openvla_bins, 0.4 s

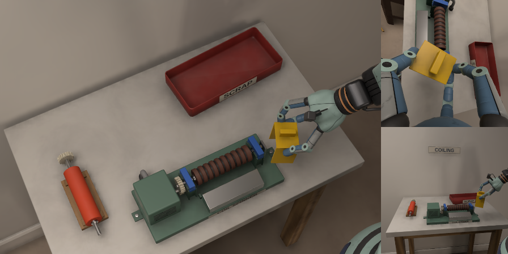R 217 3 1282, -69 37 63, -5 -88 46, 48, tips 0 -57 147, 7 18 143, -9 17 143. Base. Camera 2109, -1 -48 -88

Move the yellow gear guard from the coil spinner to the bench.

187 125 156 129 141 151 59 128 128 128 128 128 128 128 128 128 128 128 128
